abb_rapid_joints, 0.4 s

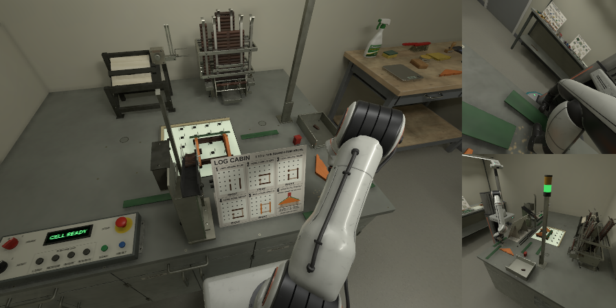R joints 41 50 92 -44 86 124, 364 -365 801, 0 13 -99, -100 2 0, 15, tips 24 40 154, 25 90 156, 9 62 98, -14 57 87, -30 57 78. Torso joints 575. Base. Head -12 47. Camera 19 138 1642, 67 -14 -73, -21 -98 0
MoveAbsJ [41.0,50.0,92.1,-43.6,86.3,123.7], vmax, fine, tool0;
g_MoveTo 14.9;
Set_thumb [23.8,39.8,154.2];
Set_index [24.6,90.3,156.0];
Set_middle [8.9,61.7,97.7];
Set_ring [-13.7,56.9,87.4];
Set_little [-29.8,56.7,78.4];
Set_torso [575.3];
Set_base [0.0,0.0,0.0];
Set_head [-11.9,47.0];

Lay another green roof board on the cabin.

MoveAbsJ [41.0,49.0,92.5,-43.9,87.1,123.1], vmax, fine, tool0;
g_MoveTo 0.3;
Set_thumb [24.1,45.0,153.1];
Set_index [24.9,85.2,154.7];
Set_middle [8.9,61.7,91.6];
Set_ring [-14.6,58.4,81.2];
Set_little [-30.2,58.2,73.8];
Set_base [0.0,0.2,0.0];
Set_head [-11.8,46.9];
